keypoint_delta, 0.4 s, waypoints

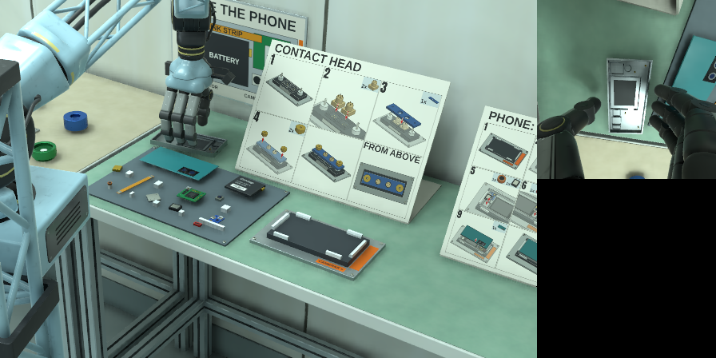R -149 934 1884, 0 100 -2, -38 -2 -93, 87, tips 0 -56 176, 30 54 178, 0 54 178, -30 54 178. Camera 975, 2 49 87, 100 -3 0

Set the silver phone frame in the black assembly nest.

R497502498502500503499499495t500499500i500500500m500500500r500500500
